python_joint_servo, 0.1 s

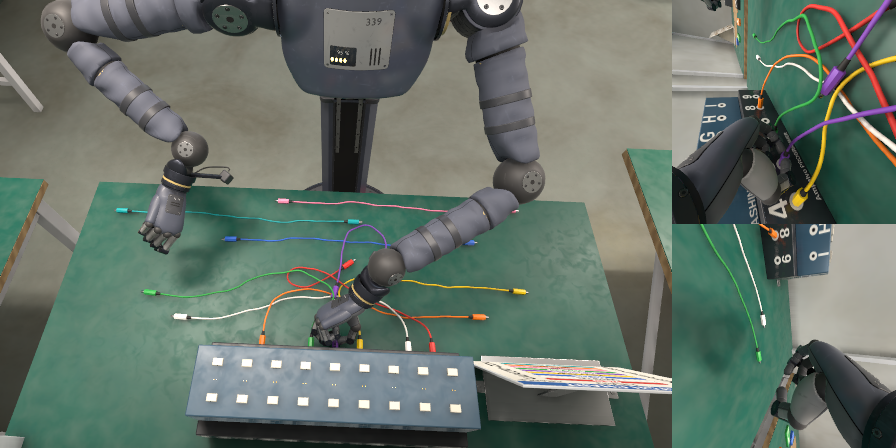R joints -9 81 -41 131 -15 -70 54, 366 -431 909, 17 -67 -72, 97 24 1, 10, tips 18 29 107, 17 65 108, 7 44 74, -10 41 66, -22 39 60. L joints 47 21 -80 82 32 -31 -35, 576 -26 836, 66 4 -75, 3 100 8, 2, tips 19 -35 107, 19 -58 107, 7 -45 62, -10 -43 56, -22 -42 51. Torso joints 786. Base. Camera 791 -37 1760, -49 1 -87, -2 100 2
right.servo_j([-0.164, 1.407, -0.724, 2.289, -0.268, -1.227, 0.935])
right.gripper.move(0.010)
right.move_thumb(0.018, 0.029, 0.107)
right.move_index(0.017, 0.065, 0.108)
right.move_middle(0.007, 0.044, 0.074)
right.move_ring(-0.010, 0.041, 0.066)
right.move_little(-0.022, 0.039, 0.060)
left.servo_j([0.822, 0.365, -1.389, 1.426, 0.562, -0.546, -0.608])
left.gripper.move(0.002)
left.move_thumb(0.019, -0.035, 0.107)
left.move_index(0.019, -0.058, 0.107)
left.move_middle(0.007, -0.045, 0.062)
left.move_ring(-0.010, -0.043, 0.056)
left.move_little(-0.022, -0.042, 0.051)
torso.move(0.786)
base.move(0.000, 0.000, 0.000)

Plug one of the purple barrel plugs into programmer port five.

right.servo_j([-0.163, 1.405, -0.723, 2.287, -0.266, -1.226, 0.932])
right.move_thumb(0.017, 0.029, 0.107)
right.move_little(-0.021, 0.039, 0.060)
left.servo_j([0.822, 0.365, -1.387, 1.423, 0.562, -0.546, -0.608])
left.gripper.move(0.000)
left.move_thumb(0.019, -0.041, 0.104)
left.move_index(0.020, -0.052, 0.105)
left.move_little(-0.022, -0.042, 0.050)
